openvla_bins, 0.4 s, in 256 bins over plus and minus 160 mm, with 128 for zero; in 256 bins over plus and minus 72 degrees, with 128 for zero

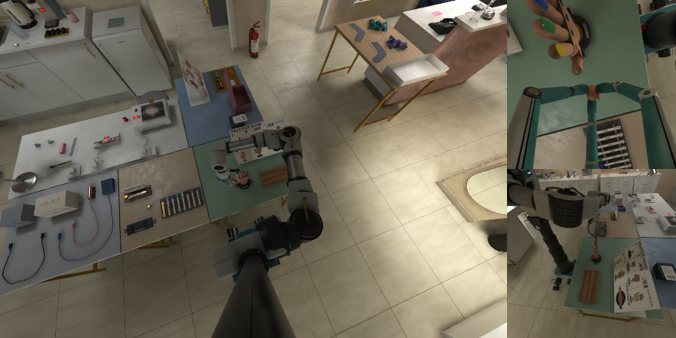R -169 80 1097, 1 40 92, -47 81 -35, 13, tips 0 -11 198, 12 8 199, -11 8 199. Base. Camera 1234, 0 -40 -92

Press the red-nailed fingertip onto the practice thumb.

141 117 131 129 129 132 0 128 128 128 128 128 128 128 128 128 128 128 128
